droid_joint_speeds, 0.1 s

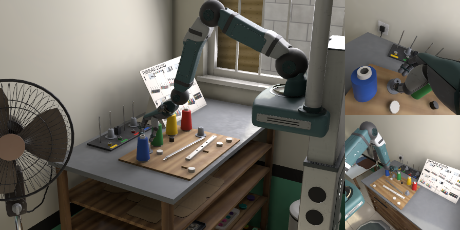R joints -5 56 110 -26 29, 620 74 76, 10 30 -95, 95 -31 0, 32, tips 15 23 124, 24 70 125, 7 70 125. Torso joints 737. Base. Camera -328 1674 846, 43 -84 -34, -89 -46 0

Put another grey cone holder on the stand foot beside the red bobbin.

[0.00, 0.22, -0.11, -0.12, 0.00, 0.66, 0.000, 0.000, 0.000, 0.000, 0.000, 0.000, 0.000, 0.000, 0.000, 0.000, 0.000, 0.000, 0.00]
